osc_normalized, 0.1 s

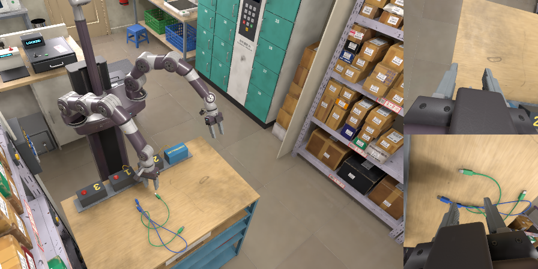R 555 -40 141, 18 -4 -98, 85 51 13, 50. L 560 417 256, 49 -4 -87, -6 -100 1, 50. Base. Camera 1327 -432 1358, -52 49 -70, 65 76 5

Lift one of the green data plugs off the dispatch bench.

[0.017, 0.034, -0.055, -0.018, 0.038, 0.191, -0.06, 0.000, 0.000, 0.000, 0.000, 0.000, 0.000, -0.06, 0.000, 0.000, 0.000]
